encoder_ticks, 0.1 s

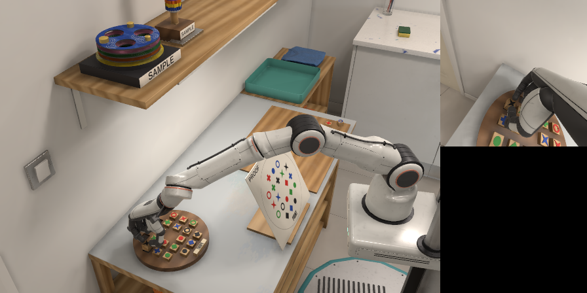R joints -19 58 60 -33 38 46, 852 251 804, -3 17 -99, 95 -29 -8, 9, tips 24 43 155, 25 84 157, 9 62 97, -14 59 86, -31 56 78. Torso joints 485. Base. Camera 368 1173 1971, 18 -78 -60, -98 -22 -2
1835,2710,2731,1670,2475,2570,9,24,43,155,25,84,157,9,62,97,-14,59,86,-31,56,78,485,0,0,2048

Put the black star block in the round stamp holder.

1837,2716,2730,1678,2469,2567,5,25,45,154,26,81,156,9,62,98,-14,59,86,-30,56,78,485,0,0,2048
